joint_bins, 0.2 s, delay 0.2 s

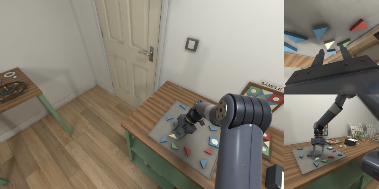R joints -28 61 72 25 67 45, 440 295 56, -41 22 -88, -52 -85 3, 52. Torso joints 541. Base. Camera 4 208 771, 55 46 -70, 65 -76 0

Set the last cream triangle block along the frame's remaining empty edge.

129 128 128 128 128 127 121 128 128 128 128
